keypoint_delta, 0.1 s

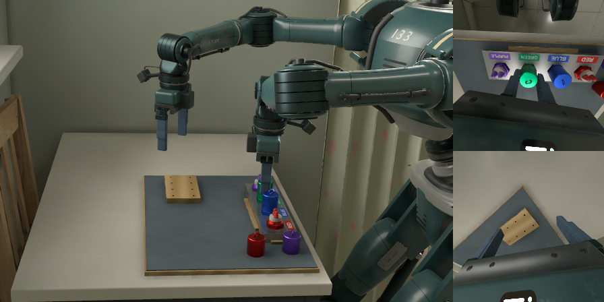R -100 504 1500, 0 100 0, 31 0 95, 110. L 111 555 1360, 0 100 0, -7 0 -100, 33. Base. Camera 622, 2 33 94, 100 -5 0

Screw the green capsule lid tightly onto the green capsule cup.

R500500500 L500500500489500520511500480
